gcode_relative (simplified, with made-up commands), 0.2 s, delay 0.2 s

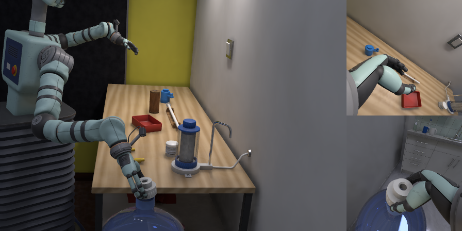R 71 -848 91, 46 -31 -83, -59 -81 -2, 58, tips 13 5 105, 17 76 106, 3 76 105. L 559 30 344, -13 -94 -32, -91 -1 42, 37, tips 13 -15 104, 18 -64 105, 3 -64 105. Base. Camera -489 -1662 640, 59 74 -31, 79 -60 7

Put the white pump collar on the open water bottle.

T1 G91 G1 X1.8 Y0.8 Z-3.2 A1.6 B2.1 C0.0 S43.1
T2 G91 G1 X0.0 Y0.0 Z0.0 A0.0 B0.0 C0.0 S37.2
